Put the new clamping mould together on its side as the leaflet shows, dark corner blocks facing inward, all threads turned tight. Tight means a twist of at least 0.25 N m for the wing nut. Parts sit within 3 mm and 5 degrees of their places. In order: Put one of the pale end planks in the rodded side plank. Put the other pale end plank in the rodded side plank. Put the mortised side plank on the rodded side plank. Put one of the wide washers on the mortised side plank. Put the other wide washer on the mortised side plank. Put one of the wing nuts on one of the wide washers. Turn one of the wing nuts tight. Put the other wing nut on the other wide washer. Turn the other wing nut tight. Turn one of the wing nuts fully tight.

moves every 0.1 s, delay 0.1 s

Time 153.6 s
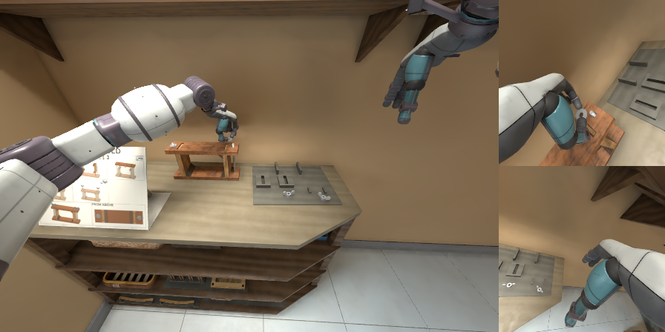C536 R593530357500600500541500591119t521486652i530630654m506630655e643550270 L477586423500600500451500413011t524465633i527422635m509445581e380555325

hold
L506502497
L511504494
L512507493
L509508495
L505507498
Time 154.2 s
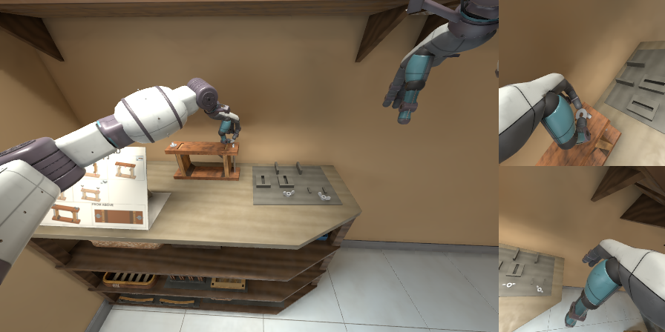C536 R593530357500600500541500591119t521486652i530630654m506630655e643550270 L480587422500600500451500413011t524465633i527422635m509445581e381556326

L502504501
L500502502
L500502502
L501502502
L501503502
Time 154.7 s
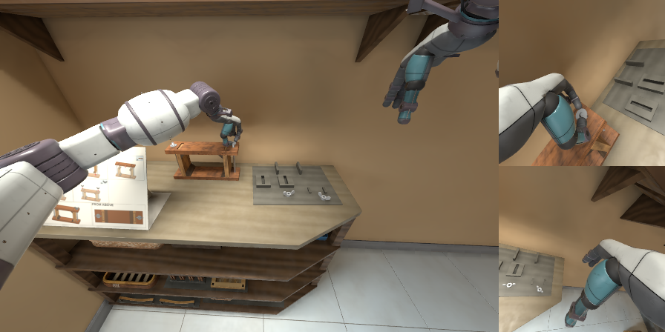C536 R593530357500600500541500591119t521486652i530630654m506630655e643550270 L481590422500600500451500413011t524465633i527422635m509445581e382557326

L500503501
L499502500
L499503500
L500505499
L500506499
